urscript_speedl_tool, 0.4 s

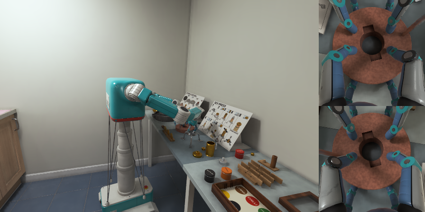R 270 500 1267, -23 86 45, 90 37 -23, 84, tips 0 -46 123, 46 0 123, 0 51 123, -52 0 123. L 223 502 1357, 24 85 -47, -36 -37 -86, 84, tips 0 46 123, 46 0 123, 0 -51 123, -52 0 123. Base. Camera 532, 1 23 97, 100 -2 0

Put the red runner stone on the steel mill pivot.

speedl(in_tool([0.024, -0.023, -0.051, 0.01, 0.01, 0.01]), a=5) # right
rq_move(114) # right
set_thumb([0.000, 0.000, 0.000]) # right
set_index([0.000, 0.000, 0.000]) # right
set_middle([0.000, -0.008, -0.001]) # right
set_ring([0.008, 0.000, -0.002]) # right
speedl(in_tool([0.025, 0.022, -0.051, 0.00, 0.00, 0.00]), a=5) # left
rq_move(114) # left
set_thumb([0.000, 0.000, 0.000]) # left
set_index([0.000, 0.000, 0.000]) # left
set_middle([0.000, 0.006, 0.000]) # left
set_ring([0.010, 0.000, -0.001]) # left
set_base([0.000, 0.000, 0.000])
